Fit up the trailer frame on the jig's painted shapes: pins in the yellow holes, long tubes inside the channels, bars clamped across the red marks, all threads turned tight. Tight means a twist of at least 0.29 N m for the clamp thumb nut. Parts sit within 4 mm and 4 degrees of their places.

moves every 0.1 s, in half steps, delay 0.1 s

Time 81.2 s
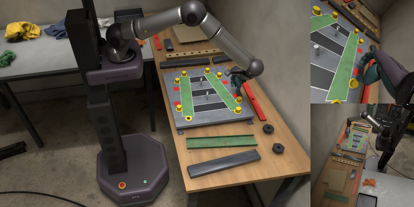C544 R594718500500600500497500600037t515521624i524573625m506573625r490540566l478539559e532610491

R506502633501508498500e502488559
R506504633501510498500e502492559
R506502633500510500500e503498565
R505504634500510500500e503502565
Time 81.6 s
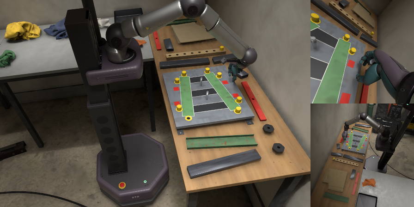C544 R595718524500600500502500600037t515521624i524573625m506573625r490540566l478539559e533608502

R505504634500510500500
R505504634501510498500
R506504633501508498500
R507504631501508498500
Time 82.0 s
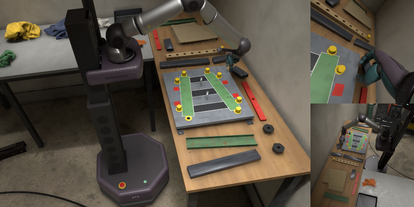C544 R597719547500600500508500600037t515521624i524573625m506573625r490540566l478539559e533608514

R507504631500508500500e496524570
R506504633500510500500
R506504633501510498500
R506502633501510498500
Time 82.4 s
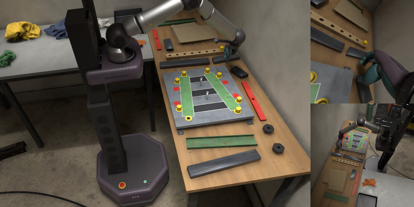C544 R598720570500600500514501599037t515521624i524573625m506573625r490540566l478539559e532612526

R505504632501510498500
R506502633501508498500e487552575
R506504627500508500500e486560567
R506502620500508500500e484566562
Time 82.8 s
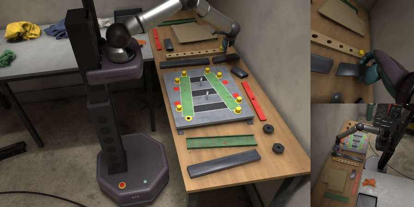C544 R599721591500600500519500598037t515521624i524573625m506573625r490540566l478539559e530618540

R505502600501508498500e485562558
R502500575e487552544
R500500544501504498500e494536526
R499498520
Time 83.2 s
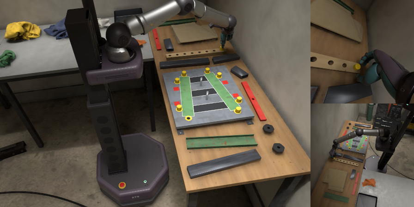C544 R601722613500600500523500597037t515521624i524573625m506573625r490540566l478539559e527628550

hold
R498498499
hold
hold
hold
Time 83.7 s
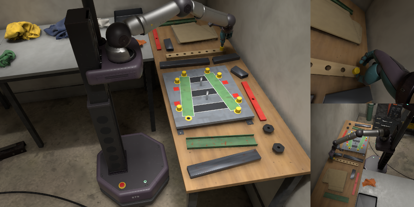C544 R601722616500600500524500597037t515521624i524573625m506573625r490540566l478539559e527630552

hold
R498498493
hold
R498496493
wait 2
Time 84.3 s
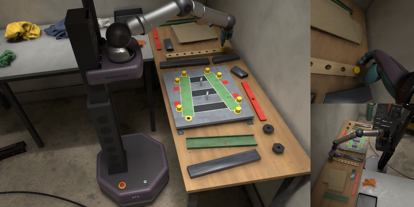C544 R601722615500600500524500597037t515521624i524573625m506573625r490540566l478539559e527630552

hold
R497506497
R497514497
R497528497
R497536497
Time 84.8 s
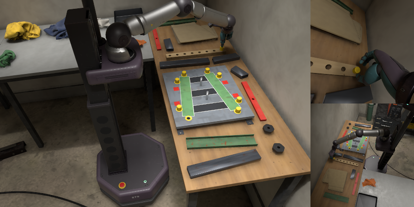C544 R601723615500600500524500597037t515521624i524573625m506573625r490540566l478539559e527631551

R497536497
R500528497
hold
hold
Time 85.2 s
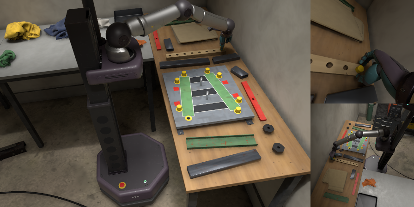C544 R601729615500600500524500597037t515521624i524573625m506573625r490540566l478539559e528636552

R497500497
Rt500505500i500495500m500494500
Rt500511500i500489500m500488500
Ri500489500
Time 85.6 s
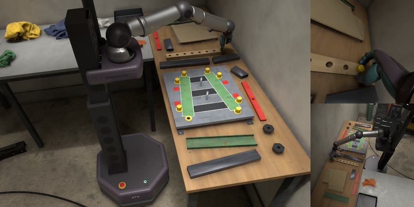C544 R601730615500600500524500597035t515522624i524572625m506572625r490540566l478539559e528637552

Rt500502500i500499500m500499499
Rt501504498i499500499m500499498r500501498l501500499
Rt501510496i499498498m500497497r500500497l501500497
R497496497t501512496i499495498m500495498
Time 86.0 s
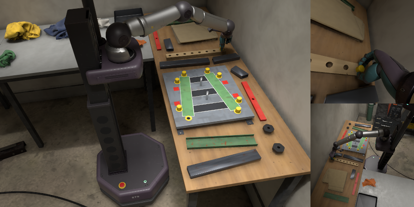C544 R601730615500600500524500597022t515529624i524566625m506565625r490540566l478539559e528637552

R497488497t501511497i499494498m500494498r500500497
R497478497r500500497l501501498
R498468499i499493499m500494498l501501498
R498462496t500511497m500494498r500500497l500500498
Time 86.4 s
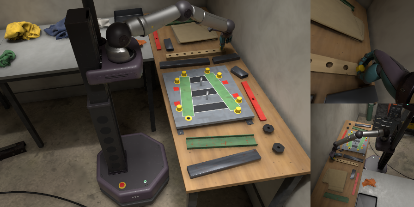C544 R601729615500600500524500597018t516531623i523565624m506564624r490540562l479540556e528636552

R493466486500498500500t500512497m500493498l500500498
R486476470i499493498r500501497l500500498
R472480443500496500500t501513497m500493498l500501498
R460478417500494500500e507414454
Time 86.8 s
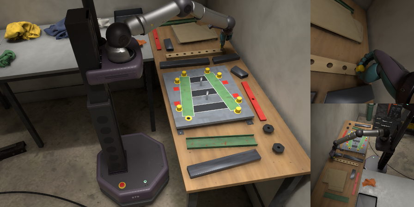C544 R600724613500600500524500597018t515531623i523564625m506563624r490540559l479540553e527629551

R450472395500492500500t501514496r500501498l500501498e507400433
R444470383500492500500
R441468377500492500500
R441470375500492503500i500493498m500493497r499501499
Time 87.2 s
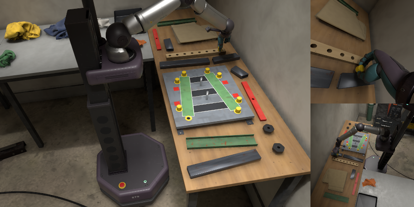C544 R593720597501600500520500598018t515531624i523564625m506563625r490541557l478541551e528613541

R441470375500492503500
R442470373499492502500e487434416
R442470376500492500500
R443470374500492500500
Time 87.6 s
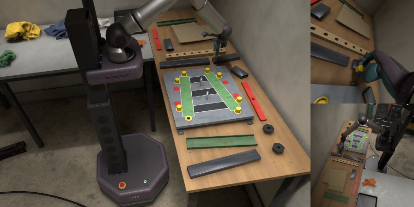C544 R583715576500600500516500599018t515531624i524564625m506563625r490542556l478541551e526598527

R441470375502492501500
R441468375500492503500
R441470375499492502500
R443470374499492502500e467458436
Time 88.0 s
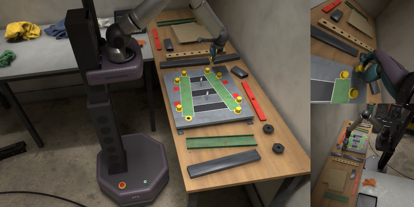C544 R573710554500600501511499599017t515531624i524564625m507563625r490542556l478541551e522588513

R443472374499492502500
R445474376500492500500
R449478387500492500500
R453484401
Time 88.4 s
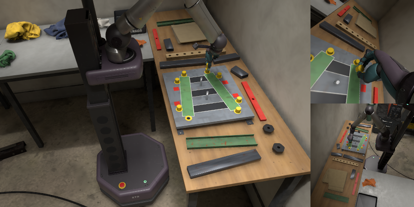C544 R563706533500600500506500600017t515531624i524564625m507563625r490542556l478541551e516581502

R458494413499494502500
R460502417499494502500e489498460
R456514409499494502500
R449522392500494500500
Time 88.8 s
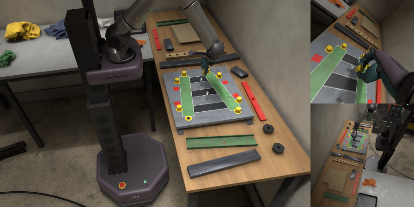C544 R556704517501600500502500600017t515531624i524564625m507563625r490542556l478541551e512578495

R444530383500492500500
R442532379502492501500
R442536379500492503500
R442536379499492502500e500530435
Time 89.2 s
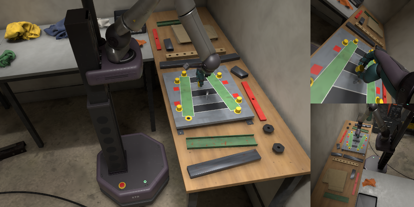C544 R547709497500600500498500600017t515531624i524564625m507563625r490542556l478541551e512581485

R442536379500492500500
R443536382500492500500
R444534386500492500500
R451530396
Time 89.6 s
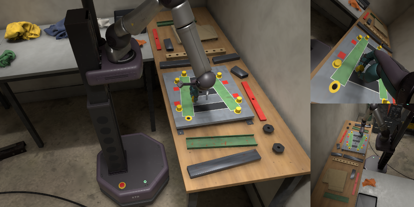C544 R538715476500600501493499600017t515531624i524564625m507563625r490542556l478541551e512586474

R462522421498494499500
R474516447
R483508473
R493502489
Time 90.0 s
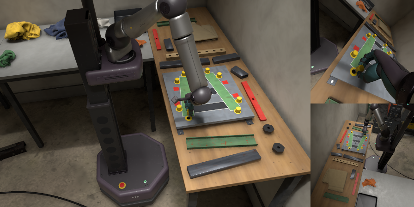C544 R531720461500600501490499599017t515531624i524564625m507563625r490542556l478541551e511592466

R497498497499500502500
Rt502514496i498493498m499492497r500501500
R499498502
hold
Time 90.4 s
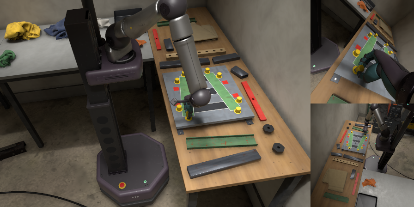C544 R530721459500600500489500599017t515531624i524564625m506563625r490542556l478541551e511592465

R499500504
hold
R499504504e498504493
R499508502
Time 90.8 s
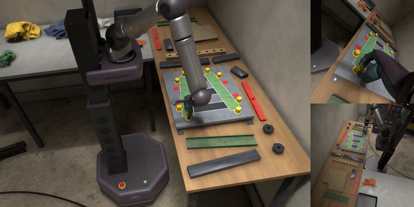C544 R530721460500600500489500599017t516531624i523564625m506562625r490543556l478541551e512592466

R499512502
R497514500
R497514500
R497512500
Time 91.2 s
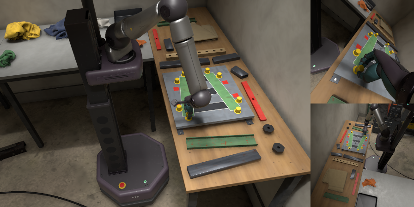C544 R530723460500600500489500599017t516531624i523564625m506562625r490543556l478541551e512594464

R499512502
R499512502
R499510502
hold
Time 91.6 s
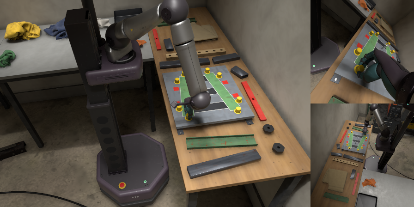C544 R530725460500600500490500599017t516531624i523564625m506562625r490543556l478541551e513596464

Rt500514496m500493497
R497498500
hold
hold
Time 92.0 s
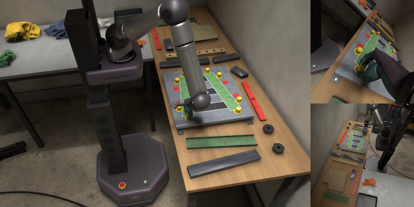C544 R530726460500600500489500599017t516531624i523564625m506562625r490543556l478541551e513596463

hold
hold
R497500503
R499500504
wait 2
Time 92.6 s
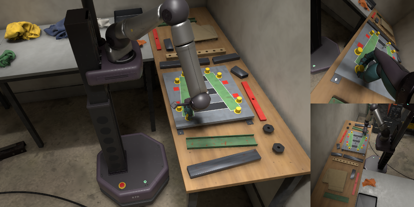C544 R530726460500600500489500599017t516531624i523564625m506562624r490543556l478541551e513596463

hold
Rt500508498i500496499m500496499
Rt500501500i500499500m500499500
Rt500498500i500502500m500502500
Rt500496500i500504500m500504500
Rt500494500i500506500m500507500r500499502l500499501
Rt500494500i500505500m500507500l500499503
R497498500r500498506
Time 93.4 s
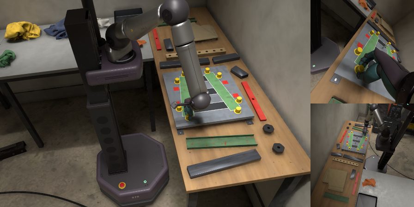C544 R530726460500600500489500599026t515527624i524568625m506566625r490543556l478541551e513596464

Rr500499504l501499506
Rl501500504
Rr500500502
R497492500r500500502l500500502
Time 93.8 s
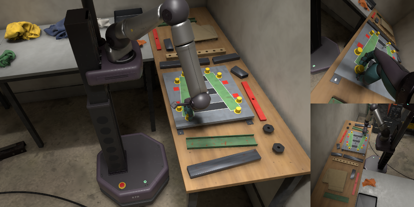C544 R530726460500600500489500599034t515523624i524571625m506571625r490541562l478540557e513596463

R499480502r500500502
R506464492t500488500i500512500m501512500r500500502
R524450478500502500500t500480500i500520500m501520500r500500502l500500501
R547454456500504500500r500500502
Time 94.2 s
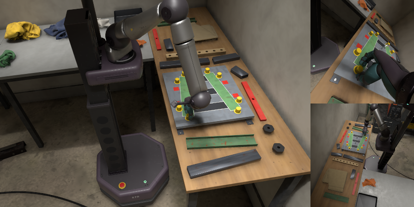C544 R531724460500600500490500599038t515521624i524573625m506573625r490541564l478540558e512594464

R575474435500506500500i500510500m500510500e510526485
R584500424500506500500l501499501e519554471
R578514429500506500500e524566471
R568522437e531572482
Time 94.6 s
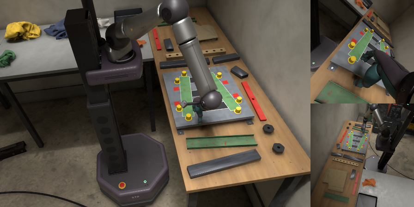C544 R542718450500600500492500600073t515503624i524591625m506591625r490541566l478540559e514597463

R564526442498504499500e533576489
R569532440498506499500
R574538437500506497500
R569536440500506497500
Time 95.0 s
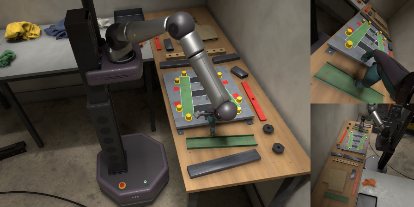C544 R554723439499600500495500600074t515502624i524591625m506591625r490541566l479539560e519610460

R553528453
R532518472
R513508487
R504502495
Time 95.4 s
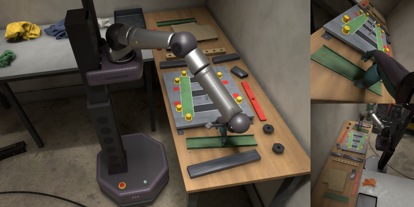C544 R564728430500600501498499600074t515502624i524591625m506591625r490541566l479539560e521626455

hold
hold
hold
R497506500
R497514497
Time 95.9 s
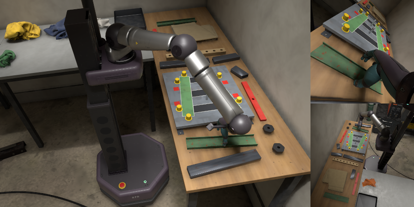C544 R565729430500600500498500600074t515502624i524591625m506591625r490541566l479539560e521627455

R497530497
R497538497
R497540500
R497530500
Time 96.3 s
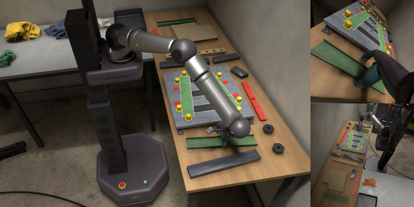C544 R565734429500600500498500600074t515502624i524591625m506591625r490541566l479539560e521631454

R499518502
hold
R499500502
Rt500508500i500494500m500494500
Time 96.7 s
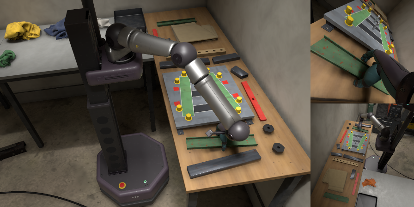C544 R565738429500600500498500600074t515502624i524591625m506591625r490541566l479539560e521635454

Rt500514500i500488500m500488500
Rt500513500i500488500m500488500
Rt500511500i500488500m500488500
Rt500510500i499496500m500497500r500500499l500500499
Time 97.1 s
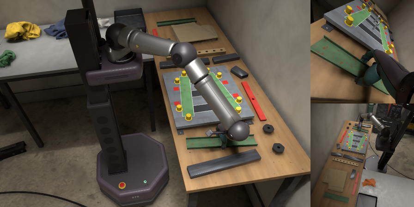C544 R565738429500600500498500600055t515511624i524581625m506582625r490541566l479539560e521635454

Rt502528495i499489499m499490497r500500497l500500497
Rt503544487i498481496m499482494l501500497
Rt504545486i498479496m499480494r500500497
R497496503t504546484i498475495m500477493r500500497l501501497
R497490503
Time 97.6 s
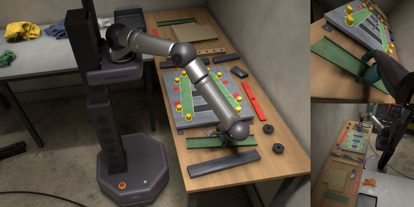C544 R565738429500600500498500600053t515514624i523582625m506582625r490541563l479539557e521635454

R497482503500502500500r500500497
R497470503t504544486i498476496r500501497l500500498
R496456507500504500500t504541487i498478496m499479494l500500498
R488438524500514500500t503538489i498479496m499481495r500501497l500500498e494420510
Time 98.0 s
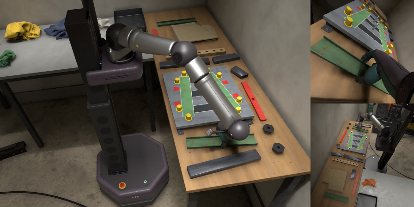C544 R565736429500600500499500600052t515514625i524581625m507582625r490541560l479540554e521633454

R481418541500524500500t503535491i498481497m499482496l500501498
R473410561500536500500t503532492i499482497m499484496r500501498
R469416571500542500500t502531493i499483498
R469438568502540501500t502530493i499484498m500485497r499501499l500501499
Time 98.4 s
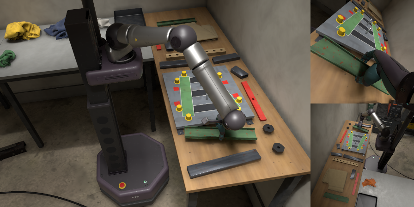C544 R562725434500600500511500599053t515514625i524581625m506582625r490542557l479541552e519616458

R472460558502534501500t502531493
R475478549502530501500t502533491i498482497m500483496
R477488546500528500500t503537490i498480497m499481495e482454516
R478492545500526500500t503539489i498479497m499480495r500501500e481460513
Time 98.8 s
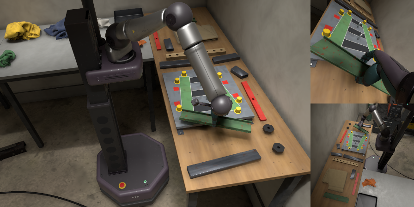C544 R558717445500600500532500595053t515514625i524582626m507582625r490542556l478542551e516600464

R480494543500524500500t503540488i498478496m499479494
R480494543500526500500
R479494547500528500500
R477494549500528500500
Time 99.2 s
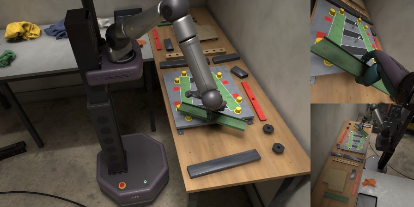C544 R555717452500600500547500588053t515514625i523581626m506581625r490543556l478542551e513594466

R476496548500528500500
R477496549500530500500t503539489i499479497m500481495
R476494550500532500500
R478494552500530500500t503537490i499480497
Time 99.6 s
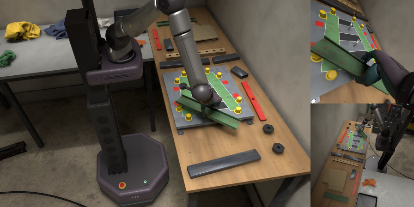C544 R551717460500600500562500579053t515514625i523581626m506581625r490543556l478542551e510588469

R477494549500528500500m499482495e476474504
R475496552501530498500t503536490i498481496e474476499
R474494556501534498500i498481497e473476501
R470494561500538500500t503535491
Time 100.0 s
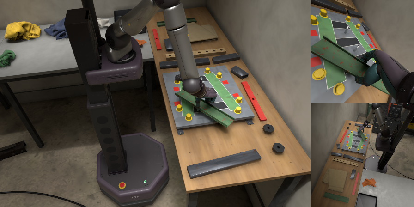C544 R547717469500600500575500566053t515514625i524581626m507581625r490543556l478542551e506583470

R471494562500538500500
R471496557500534500500
R475496552500530500500
R474498556500534500500
